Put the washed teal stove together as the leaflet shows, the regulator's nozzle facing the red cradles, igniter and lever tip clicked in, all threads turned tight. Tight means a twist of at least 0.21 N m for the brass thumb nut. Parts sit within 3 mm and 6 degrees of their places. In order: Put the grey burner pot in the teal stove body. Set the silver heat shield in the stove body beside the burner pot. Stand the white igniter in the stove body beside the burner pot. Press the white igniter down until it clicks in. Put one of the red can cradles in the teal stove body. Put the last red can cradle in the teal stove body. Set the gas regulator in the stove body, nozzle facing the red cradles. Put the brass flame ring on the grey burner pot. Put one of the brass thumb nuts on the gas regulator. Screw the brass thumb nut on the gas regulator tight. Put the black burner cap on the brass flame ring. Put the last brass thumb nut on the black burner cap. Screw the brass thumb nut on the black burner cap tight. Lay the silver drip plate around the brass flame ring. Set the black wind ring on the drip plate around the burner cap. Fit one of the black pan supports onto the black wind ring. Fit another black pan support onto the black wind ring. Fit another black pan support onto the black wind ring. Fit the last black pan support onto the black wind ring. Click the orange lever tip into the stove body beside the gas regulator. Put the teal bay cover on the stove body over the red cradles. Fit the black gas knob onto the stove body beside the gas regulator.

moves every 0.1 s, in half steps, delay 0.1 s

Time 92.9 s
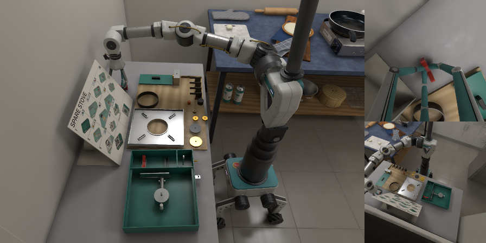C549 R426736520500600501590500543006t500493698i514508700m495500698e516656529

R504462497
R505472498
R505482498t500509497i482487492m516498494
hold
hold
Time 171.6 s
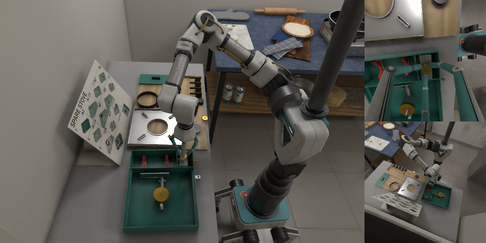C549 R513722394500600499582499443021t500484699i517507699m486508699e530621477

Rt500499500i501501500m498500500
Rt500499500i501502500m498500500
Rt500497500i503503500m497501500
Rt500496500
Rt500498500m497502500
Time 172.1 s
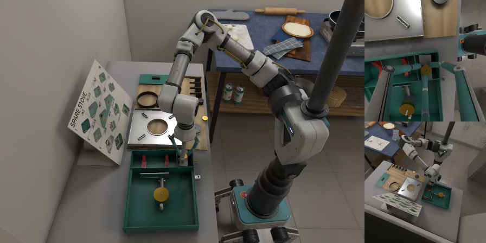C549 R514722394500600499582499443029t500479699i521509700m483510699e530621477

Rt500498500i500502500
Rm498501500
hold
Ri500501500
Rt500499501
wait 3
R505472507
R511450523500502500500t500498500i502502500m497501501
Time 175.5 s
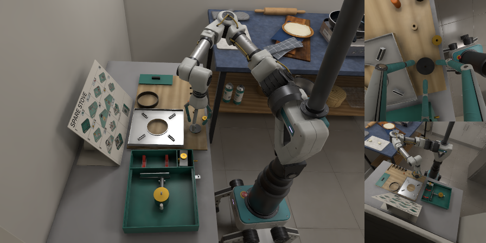C549 R529732446500600500571500430067t500460700i535520700m465520700e561643527

R503524499
hold
hold
Rt500503500i497499500m503498500
Rt500506500i495498500m505497500
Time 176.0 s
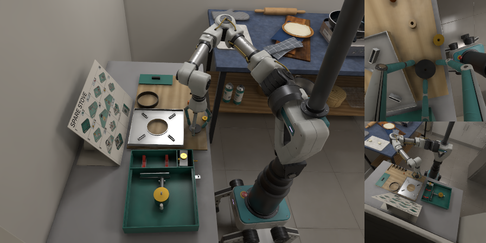C549 R529737446500600499571499430067t500460700i535520700m465520700e561647527

Ri495498500
Rt500506500i495497500m505497500
Rt500506500i495497500m505497500
Rt500501500i499499500m505497500
Rt500505498i495496498m506497498
Rt500509497i490494497m510494497
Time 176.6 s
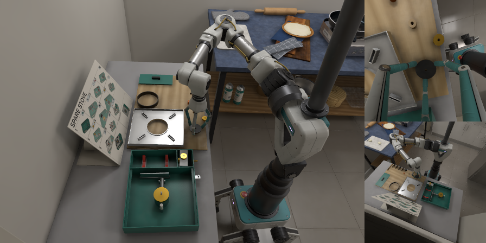C549 R529737446500600499571499430054t500467700i529517700m471517700e561647527

Rm509495497
Rt500507499
hold
R501492498
R501486498
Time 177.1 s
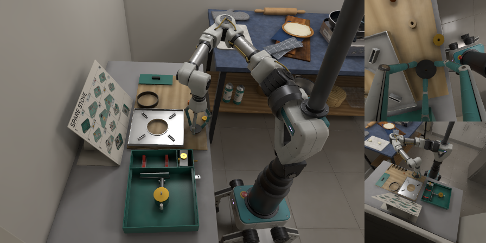C549 R529737446500600499571499430052t500468699i529517699m472516699e561647527

R501476498
R501468498
R503462499
R504462497
R504470497
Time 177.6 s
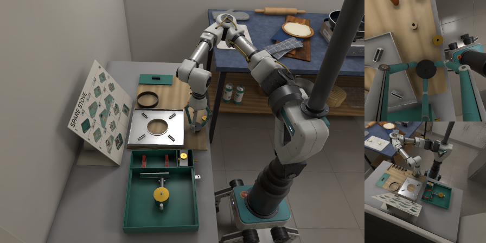C549 R529732446500600499571499430052t500468699i529517699m472516699e562646528

hold
hold
hold
hold
R494480480
R487464458500502500500
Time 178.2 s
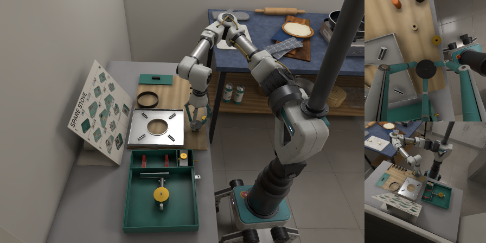C549 R529729446500600499571499430052t500468699i529517699m472516699e562645528

R475452432502504501500
R468454414502506501500e430448433
R464460400500508500500m509496498e424448422
R462464393499508502500e426450414
R462468391499508502500
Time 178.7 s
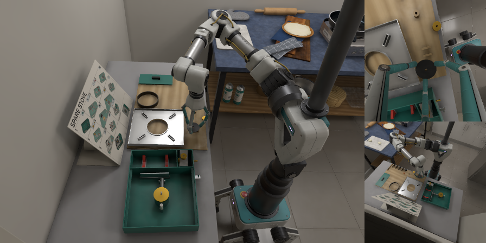C549 R524722434500600500569500428052t500468699i529517699m472516699e550637517

R461472392499508502500
R461476392
R461478392497506501500
R461480392497508501500
R461480392499508502500e452482401
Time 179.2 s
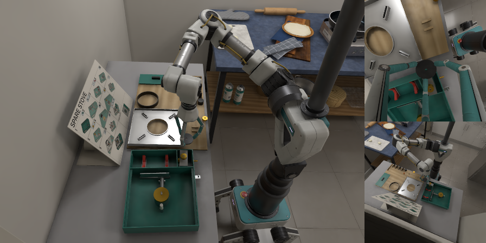C549 R516717413500600500565500424052t500468699i529517699m472517699e536629497

R462482391500508500500e455484399
R462484391500506500500e460488399
R461486392499508502500e464496400
R461488392499508502500e467500398
R461490392499508502500e472502402
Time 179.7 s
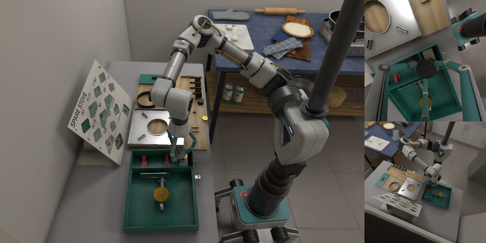C549 R507714391501600500561500421052t500468699i529517699m472517699e527626476

R462492391499506502500
R461496392499506502500
R461498392499506502500
R462502393499508502500
R464508399499508502500
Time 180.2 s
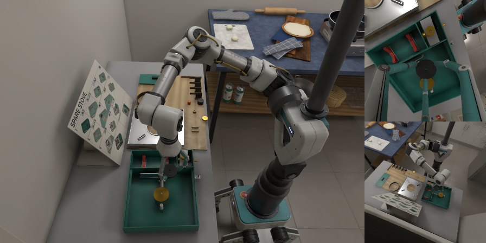C549 R499713370500600501557500418052t500468699i529517699m472517699e522627454

R470518415
R477524436499504502500
R488520461
hold
hold
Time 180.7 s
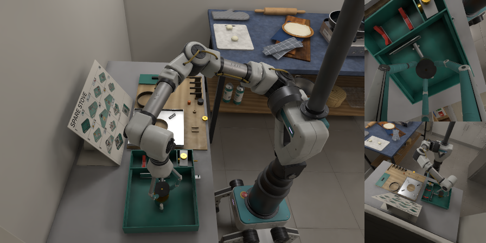C549 R492717354500600501554500416052t500468699i529517699m472517699e520631438

hold
hold
R503512499
R503524499
R503526499498500499500
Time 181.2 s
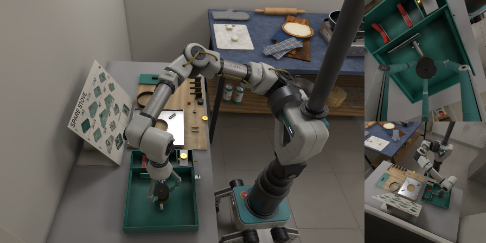C549 R492718353500600500554500416052t500468699i529517699m472517699e520632437

hold
hold
hold
hold
R503510499
